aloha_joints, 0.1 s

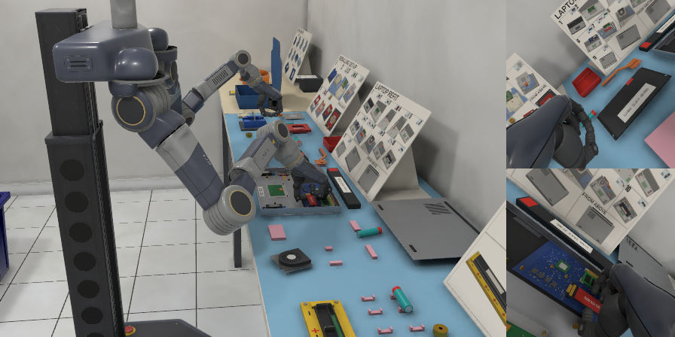R joints 19 43 -72 94 10 -85 58, 509 -20 10, 0 1 -100, 100 0 0, 14, tips 18 27 107, 17 66 108, 7 44 68, -10 42 61, -22 41 55. L joints 76 52 -40 83 58 -90 -31, 460 503 113, 0 -1 -100, -99 17 0, 0, tips 17 -41 106, 20 -50 107, 7 -45 63, -10 -43 56, -22 -42 51. Torso joints 529. Base. Camera 219 -1321 620, 9 93 -36, 100 -10 0
[1.322, 0.903, -0.699, 1.446, 1.006, -1.577, -0.540, 0.00, 0.017, -0.041, 0.106, 0.020, -0.050, 0.107, 0.007, -0.045, 0.063, -0.010, -0.043, 0.056, -0.022, -0.042, 0.051, 0.327, 0.744, -1.251, 1.636, 0.175, -1.481, 1.006, 0.14, 0.018, 0.027, 0.107, 0.017, 0.066, 0.108, 0.007, 0.044, 0.068, -0.010, 0.042, 0.061, -0.022, 0.041, 0.055, 0.529, 0.000, 0.000, 0.000]

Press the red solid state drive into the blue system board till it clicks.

[1.322, 0.903, -0.699, 1.445, 1.006, -1.577, -0.539, 0.00, 0.020, -0.056, 0.095, 0.022, -0.035, 0.096, 0.007, -0.045, 0.063, -0.010, -0.043, 0.056, -0.021, -0.042, 0.051, 0.326, 0.744, -1.250, 1.632, 0.176, -1.478, 1.005, 0.15, 0.018, 0.027, 0.107, 0.017, 0.068, 0.108, 0.007, 0.044, 0.068, -0.010, 0.041, 0.061, -0.022, 0.040, 0.055, 0.529, 0.000, 0.000, 0.000]
